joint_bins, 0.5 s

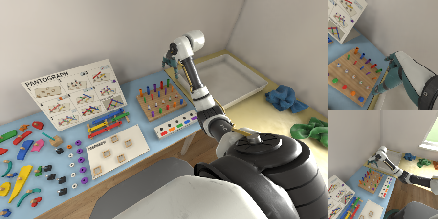R joints 34 26 101 32 -95 -2, 554 -348 250, 0 0 -100, 99 17 0, 70, tips 15 -11 123, 15 104 124, 6 44 75, -10 40 66, -21 39 60. Torso joints 361. Base. Head -29 54. Camera 69 -40 702, 50 -28 -82, -48 -88 1

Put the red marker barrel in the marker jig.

140 106 69 107 168 100 84 128 145 129 128 110 129 128 128 128 128 128 128 128 128 128 128 128 128 128 128 128
